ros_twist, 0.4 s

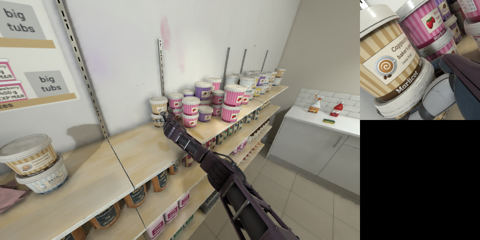R 780 -31 1366, 73 64 -24, 66 -76 0, 79, tips 13 -8 104, 17 86 105, 3 81 106, -11 80 103, -23 80 90. Base. Head -11 28. Camera 142 -18 1687, 87 -17 -47, -19 -98 0

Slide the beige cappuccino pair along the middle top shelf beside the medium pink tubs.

twist: {linear: {x: 0.000, y: 0.000, z: 0.000}, angular: {x: 0.00, y: 0.00, z: 0.00}}
gripper: {position: 0.081}
thumb: {thumb_x: -0.007, thumb_y: -0.114, thumb_z: 0.000}
index: {index_x: -0.002, index_y: 0.052, index_z: -0.013}
middle: {middle_x: 0.001, middle_y: 0.037, middle_z: 0.002}
ring: {ring_x: 0.000, ring_y: 0.021, ring_z: 0.000}
little: {little_x: 0.001, little_y: 0.007, little_z: -0.003}
cmd_vel: {linear: {x: 0.000, y: 0.000}, angular: {z: 0.000}}
head: {pan: 0.00, tilt: 0.00}
